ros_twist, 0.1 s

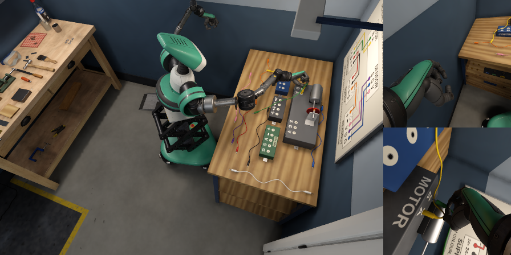R 799 -296 129, 47 -82 -34, 86 50 -2, 0, tips 18 45 106, 18 61 107, 7 45 63, -10 43 56, -22 42 51. L 423 392 218, 0 -34 -94, -100 -8 3, 9, tips 17 -30 106, 18 -64 108, 6 -43 74, -10 -40 66, -22 -39 60. Base. Camera -97 -999 1347, 7 50 -86, 94 -33 -11

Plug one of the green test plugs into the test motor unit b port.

right_twist: {linear: {x: -0.037, y: 0.029, z: 0.011}, angular: {x: 0.00, y: 0.00, z: 0.00}}
right_gripper: {position: 0.000}
right_thumb: {thumb_x: 0.000, thumb_y: 0.000, thumb_z: 0.000}
right_index: {index_x: 0.000, index_y: 0.000, index_z: 0.000}
right_middle: {middle_x: 0.000, middle_y: 0.000, middle_z: 0.000}
right_ring: {ring_x: 0.000, ring_y: 0.000, ring_z: 0.000}
right_little: {little_x: 0.000, little_y: 0.000, little_z: 0.000}
left_twist: {linear: {x: 0.000, y: 0.000, z: 0.000}, angular: {x: 0.00, y: 0.00, z: 0.00}}
left_gripper: {position: 0.009}
left_thumb: {thumb_x: 0.000, thumb_y: 0.000, thumb_z: 0.000}
left_index: {index_x: 0.000, index_y: 0.000, index_z: 0.000}
left_middle: {middle_x: 0.000, middle_y: 0.000, middle_z: 0.000}
left_ring: {ring_x: 0.000, ring_y: 0.000, ring_z: 0.000}
left_little: {little_x: 0.000, little_y: 0.000, little_z: 0.000}
cmd_vel: {linear: {x: 0.000, y: 0.000}, angular: {z: 0.00}}
